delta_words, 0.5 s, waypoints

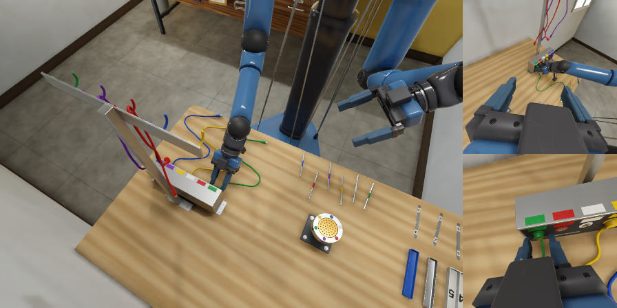R -70 768 300, -34 71 -62, -88 -1 48, 36. L 269 437 322, -86 50 -8, -9 0 100, 94. Base. Camera 831, -3 87 49, 100 3 0

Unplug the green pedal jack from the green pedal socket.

R left 2 up 1 near 4 tipaway 0 L right 0 B500500500
